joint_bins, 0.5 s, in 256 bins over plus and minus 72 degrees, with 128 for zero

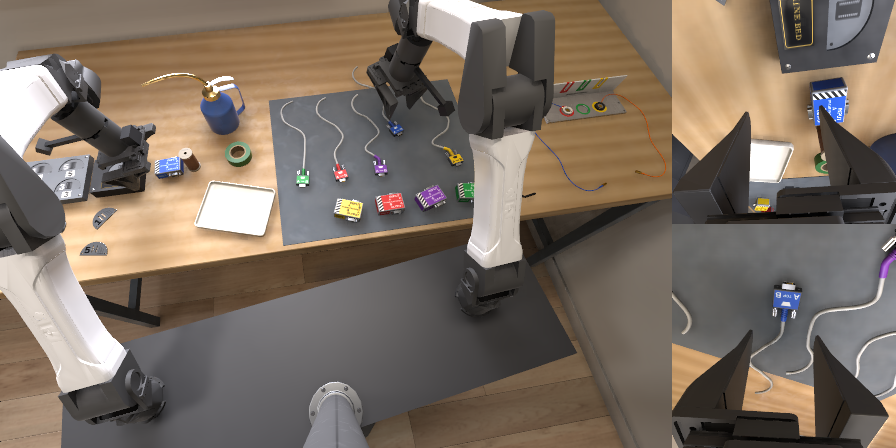R joints -3 41 72 54 86 -18, 515 -322 71, 23 6 -97, -27 96 0, 57. L joints 1 44 66 73 76 -99, 508 291 70, -6 -24 -97, 99 -17 -2, 64. Camera 11 -17 681, 39 -11 -91, -28 -96 0

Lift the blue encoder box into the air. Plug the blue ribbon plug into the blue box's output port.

128 132 125 130 129 129 194 128 133 119 130 123 133 218
